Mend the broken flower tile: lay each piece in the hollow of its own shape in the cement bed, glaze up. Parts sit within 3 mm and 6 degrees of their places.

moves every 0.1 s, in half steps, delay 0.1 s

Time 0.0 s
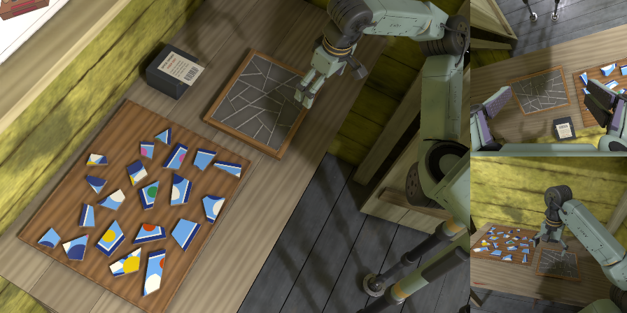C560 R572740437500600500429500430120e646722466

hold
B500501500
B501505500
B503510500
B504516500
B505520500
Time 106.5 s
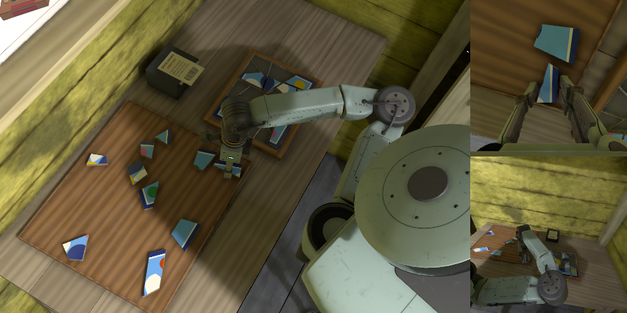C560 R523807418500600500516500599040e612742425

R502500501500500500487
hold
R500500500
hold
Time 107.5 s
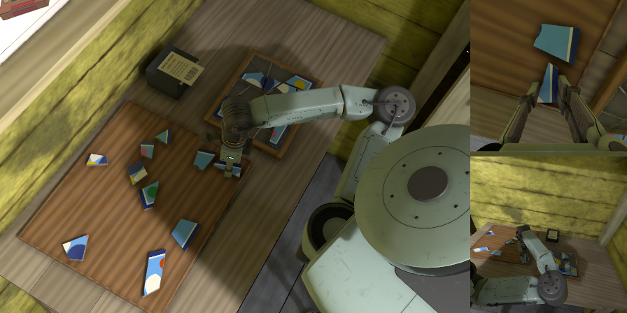C560 R523807418500600500516500599032e613742425

R501474509500496500500
R503468525500488500500
R505466556500470500500
R507472589500452500500
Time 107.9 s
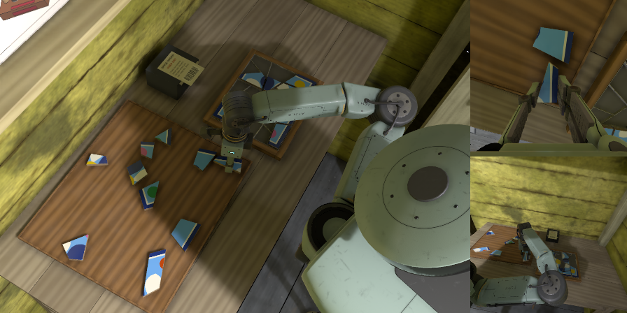C560 R523801421500600500509500600032e614741424

R511480617500438500500
R511488632500430500500
R513494634500428500500
R514498637503426499500
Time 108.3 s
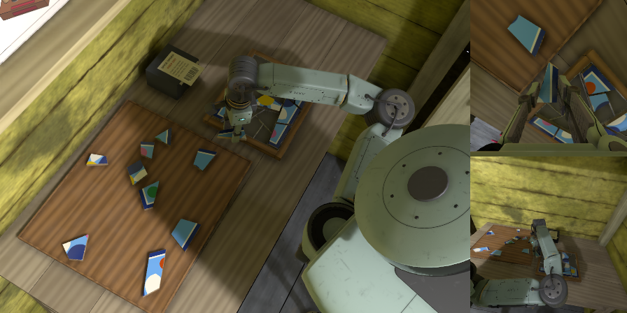C560 R525797446500600499464501593032e612749427

R513502634503426499500
R512504626504432500500
R508508603504444501500
R506510576502460501500
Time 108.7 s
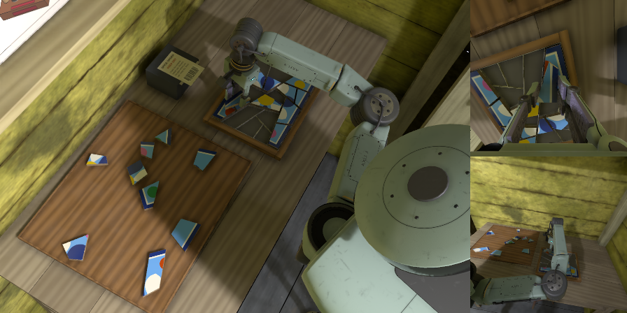C560 R528797474500600499423501563032e605753431

R504512549503474499500
R501514530503484499500
R498514514502490501500
R500512506502496501500
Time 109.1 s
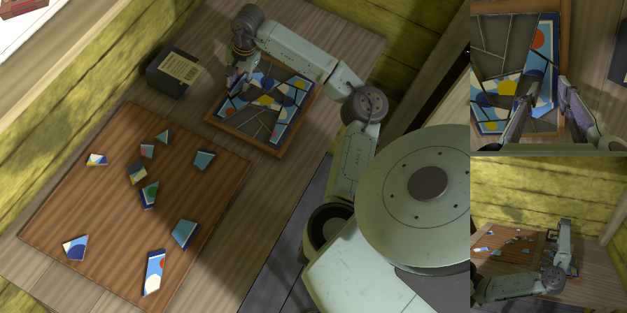C560 R529800483500600499413501549032e601755433

hold
R500504500
hold
hold
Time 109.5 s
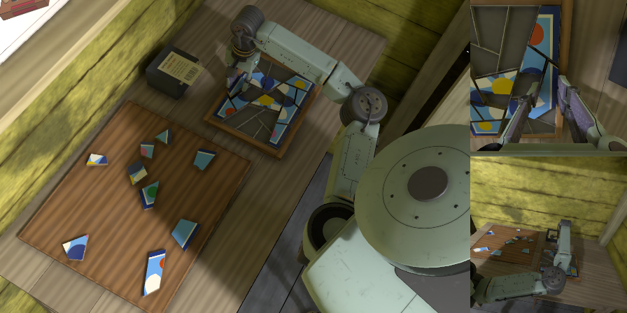C560 R529801484500600500412500548032e602755433

hold
R498506499
R498512499
R500514500
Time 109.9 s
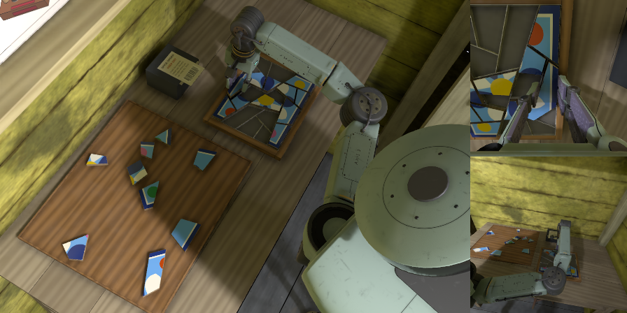C560 R529803484500600500412500548032e602756433

R500510500
R500508500
hold
R500502500
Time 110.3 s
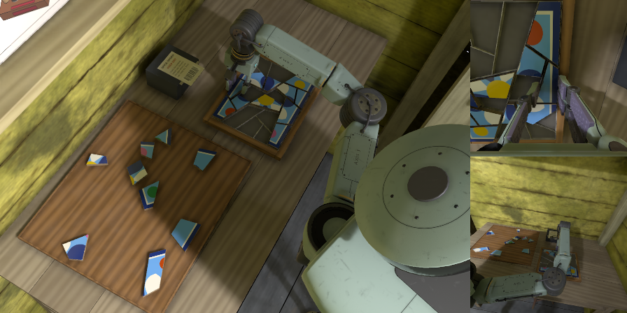C560 R529805484500600500412500548032e602757433

hold
hold
R500500500500500500510
R500500500500500500504
hold
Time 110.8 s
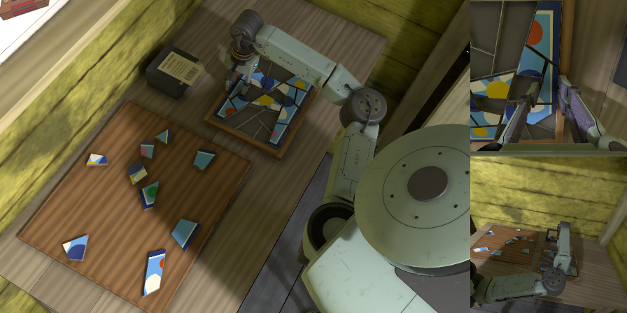C560 R529805484500600500412500548036e602757433

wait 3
R500492500
R500484500
R500472500
R497460497500500500524
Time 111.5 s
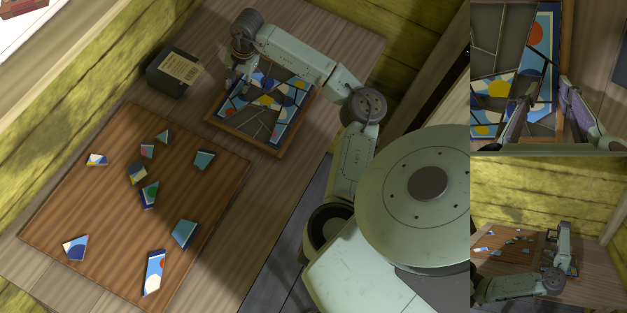C560 R529802484500600500412500548036e602755433

R484440487500498500500
R463428474e472440495
R434434456500496500500e458438496
R409450437500492500500
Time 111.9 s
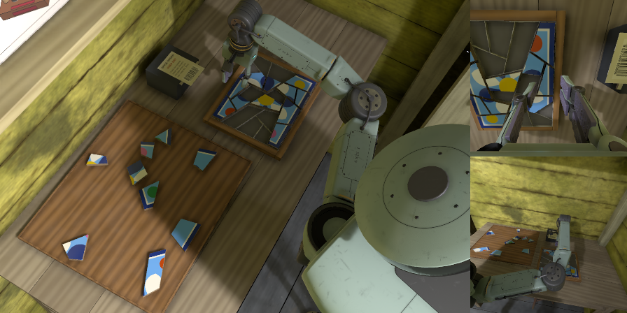C560 R523789480500600500412500547050e596745432

R396468428498492499500
R391476423500492500500
R390484425500492500500
R392490426500492500500
